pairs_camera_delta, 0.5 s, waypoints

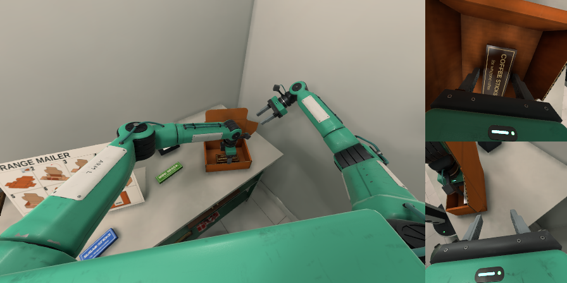R 263 -127 771, -70 53 49, -10 -74 66, 62. L 84 86 785, 0 66 75, 9 75 -66, 72. Base. Head -9 49. Camera 672, 0 -66 -75

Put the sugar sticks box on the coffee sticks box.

R: position x=+0 y=+0 z=+0 | L: position x=-33 y=-43 z=-84 rotation rx=+0.1 ry=-1.9 rz=-2.1 grip=+4 | base forward=+0 left=+0 turn_left=+0.0
